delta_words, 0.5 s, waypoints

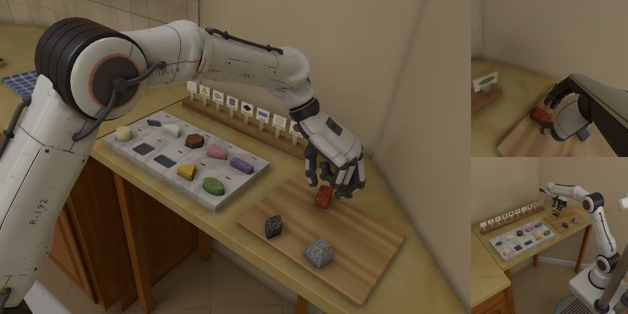R 242 535 645, 0 100 0, 90 0 -44, 43, tips 21 34 177, 33 99 178, 9 99 178, -14 57 94, -31 56 85. Base. Camera 604, 2 58 81, 100 -4 0

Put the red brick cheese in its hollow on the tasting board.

R left 1 down 1 away 2 tipaway 0 close 1t500500500i500500500m500500500r500500500l500500500 B500500500
